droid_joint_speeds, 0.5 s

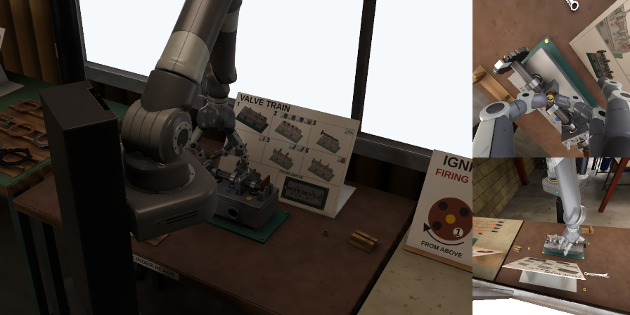R joints -33 42 18 112 -22 36 61, 364 374 159, -10 2 -99, 97 -20 -10, 8, tips 0 -18 158, 30 95 176, 0 14 160, -30 96 176. Torso joints 931. Base. Camera -316 -1042 1078, 41 76 -51, 88 -47 0

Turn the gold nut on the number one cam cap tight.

[0.11, 0.11, 0.29, -0.09, -0.69, 0.31, -1.65, 0.90, 0.000, -0.001, 0.000, 0.000, 0.033, -0.018, 0.000, 0.007, 0.000, 0.000, 0.033, -0.018, 0.000, 0.000, 0.000, 0.000]
